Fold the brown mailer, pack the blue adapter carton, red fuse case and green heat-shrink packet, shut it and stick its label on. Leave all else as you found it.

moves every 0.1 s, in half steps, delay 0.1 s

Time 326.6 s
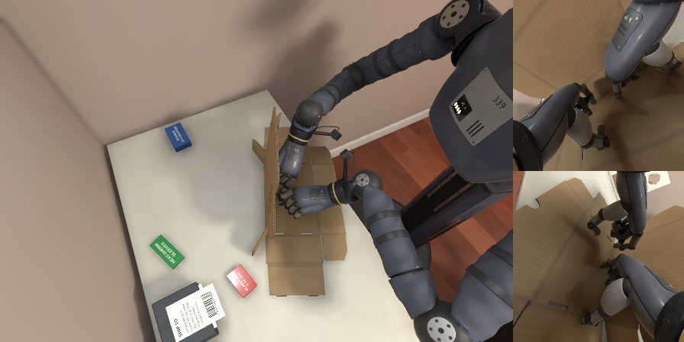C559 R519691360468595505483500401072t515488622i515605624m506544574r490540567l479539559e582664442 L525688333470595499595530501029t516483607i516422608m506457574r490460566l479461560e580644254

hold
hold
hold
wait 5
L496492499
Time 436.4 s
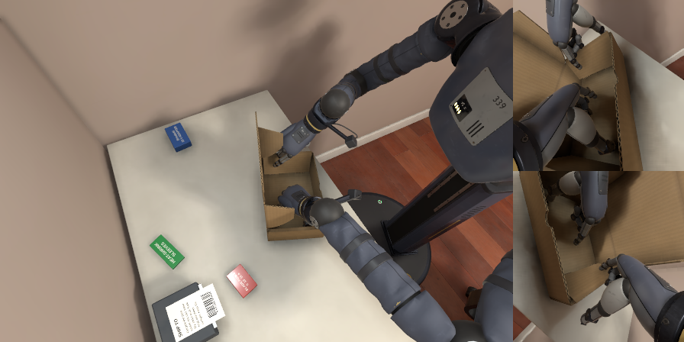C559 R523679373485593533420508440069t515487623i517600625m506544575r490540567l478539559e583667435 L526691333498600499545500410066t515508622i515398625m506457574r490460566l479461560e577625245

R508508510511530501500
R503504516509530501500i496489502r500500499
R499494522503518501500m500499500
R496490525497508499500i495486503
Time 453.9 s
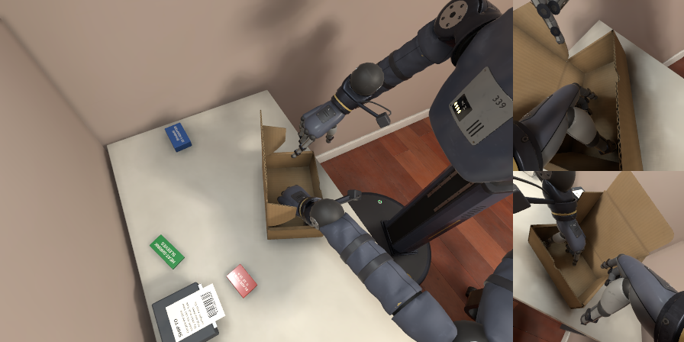C559 R537659366491600504412494454072t515488623i515606624m506544574r490541566l479539559e584669428 L526691333497600500545501411066t517510622i515400625m506457574r490460566l479461560e577625245

Li501506501
hold
Li501507502
hold
R499506503499498498500 L504524492i500508502
R510518518493492498500 L504498492
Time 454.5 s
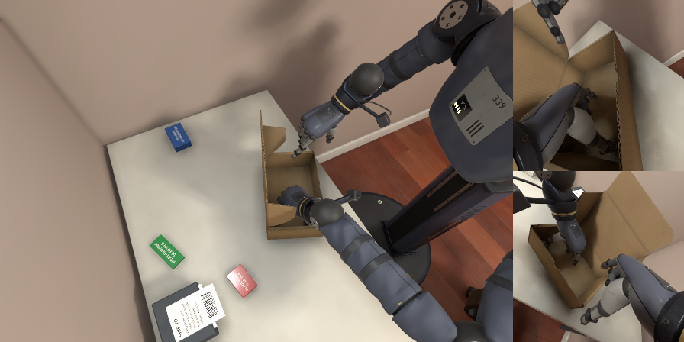C559 R537659366491600504412494453072t515488623i515606624m506544574r490541566l479539559e584669428 L526691333497600500546501411066t517509622i515400625m506457574r490460566l479461560e577625245

R520528535487488498500 L504468492
R516522556487490498500 L506434498t499502501
R506516570494494500500 L509412501t497503501i500493499
R494520571501496502500 L506408500i500488497
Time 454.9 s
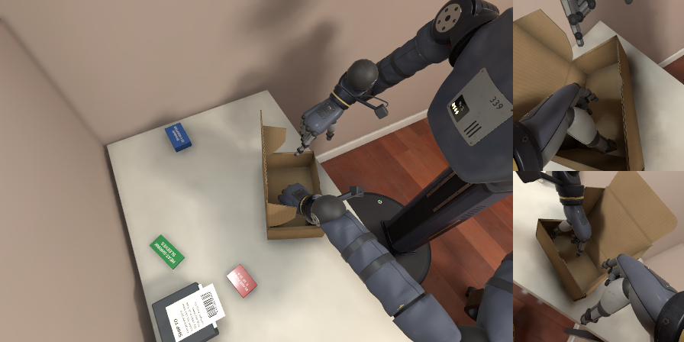C559 R540664375493600495415492448072t515488623i515606624m506544574r490541566l479539559e597671443 L527681332499600498546498411063t517510623i515407627m506457574r490460566l479461560e577619242

R488530567505500503500e550490557 L503408501i500489497e493452492
R487546557509504501500e552494542 L496408501499502498500i500494498
R492554545511504503500 L492406501500502500500
R496534525 L490404501500502500500
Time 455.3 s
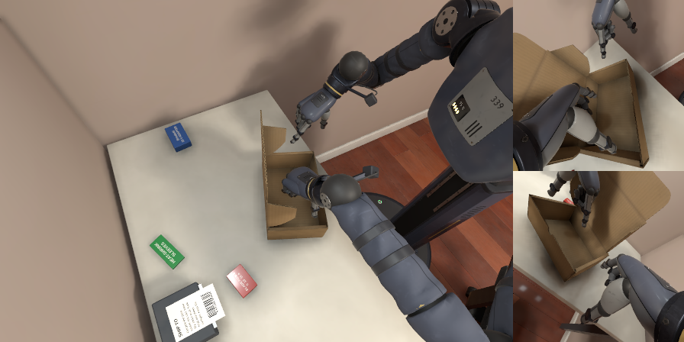C559 R538672389492600500415493448072t515488623i515606624m506544574r490541566l479539559e607669453 L527660332499600497546498411071t515512623i515395624m506457574r490460566l479461560e575609241

L489412499500502500500
R500502500 L494450500502502499500
R499502498502500499500 L497486499
hold
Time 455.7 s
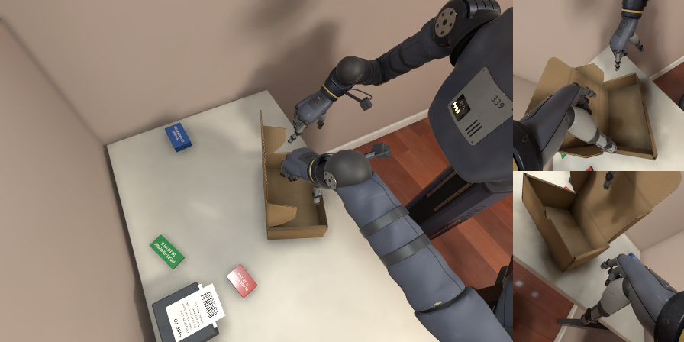C559 R538675391491600502415493448072t515488623i515606624m506544574r490541566l479539559e608668454 L526646332499600498544499410071t515512623i515395624m506457574r490460566l479461560e574605242

hold
hold
hold
R502498499
R504498501 L503502501
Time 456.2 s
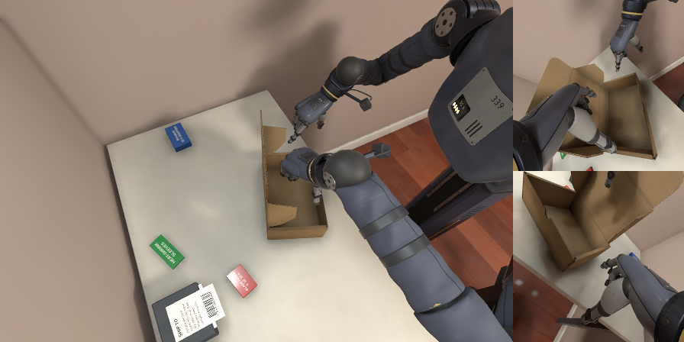C559 R538675391491600503415494448072t515488623i515606624m506544574r490541566l479539559e608668454 L525646332499600498544499410071t515512623i515395624m506457574r490460566l479461560e574605242

R504498501
L502500499
R500500500
hold
hold
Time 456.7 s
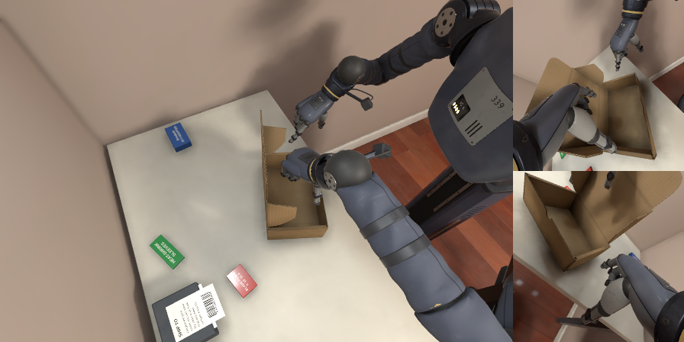C559 R538674391491600503415494448072t515488623i515606624m506544574r490541566l479539559e608668454 L526646332499600498544499410071t515512623i515395624m506457574r490460566l479461560e574605242

R500496500 L500496500
R500484500e501486497 L500484500e498480501
R500470500e504470499 L500470500e498464501
R502460499e503460501 L502460499e500456500
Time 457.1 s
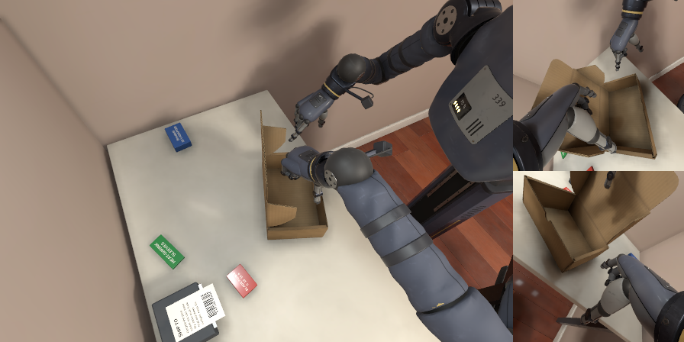C559 R538671391491600503415493448072t515488623i515606624m506544574r490541566l479539559e608665454 L526642332499600498544499410071t515512623i515395624m506457574r490460566l479461560e574601242

R502452499e496458499 L502452499e498456501
R500448500e494458500 L500448500e498454501
R500454500e498458501 L500454500e498458501
R500458500e500458500 L500456500e498458501
